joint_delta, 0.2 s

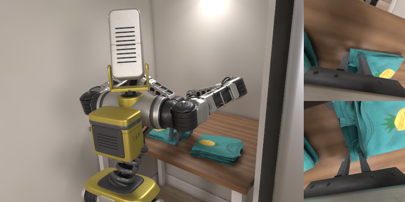R joints 100 26 -114 94 -79 62 74, 463 -70 832, 2 16 -99, 20 97 16, 28. L joints 103 -3 -112 101 96 -75 88, 332 -44 832, 7 15 -99, 20 97 16, 29. Torso joints 339. Base. Camera -711 -540 1424, 82 48 -31, 49 -87 -6

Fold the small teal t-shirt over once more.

R506499492501499517502500 L492501508494498512497501 B500500500
